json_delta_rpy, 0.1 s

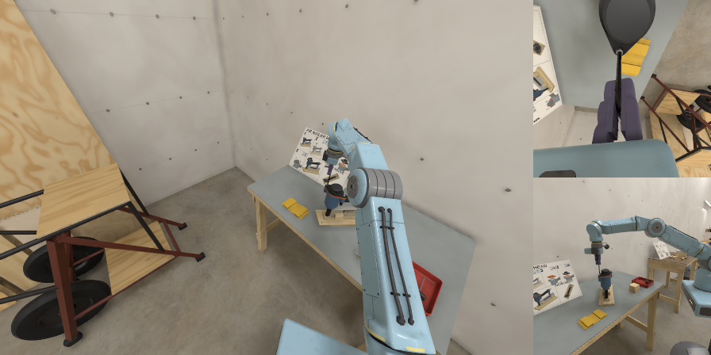R 723 167 1095, -1 0 -100, -100 7 1, 4. Camera 21 214 1582, 73 27 -63, 34 -94 0

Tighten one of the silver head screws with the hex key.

{"arm": {"position": {"x": -0.9, "y": -1.1, "z": -0.2}, "rotation": {"roll": 0.2, "pitch": 0.1, "yaw": 11.4}, "grip": 0.00}}
